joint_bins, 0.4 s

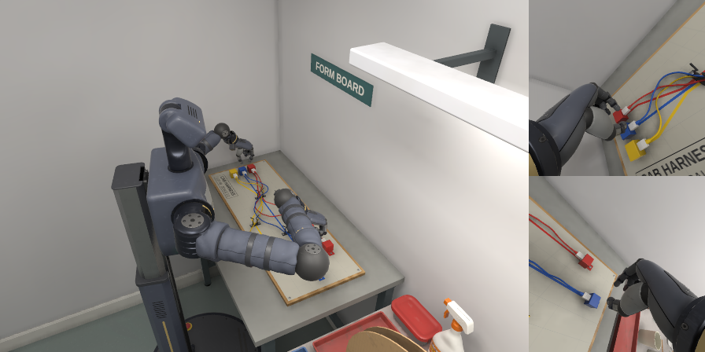R joints 87 31 -96 123 -135 89 -102, 473 -67 155, 4 -19 -98, 97 23 0, 13, tips 16 27 124, 15 67 126, 6 43 74, -10 40 66, -21 39 60. L joints -29 38 56 117 53 -79 -14, 316 581 110, -2 14 -99, -99 -16 0, 14, tips 15 -27 124, 15 -67 126, 7 -44 74, -10 -40 66, -21 -39 59. Torso joints 733. Base. Camera 140 -1065 1148, 13 81 -57, 98 -18 -4

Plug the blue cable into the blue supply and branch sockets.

done
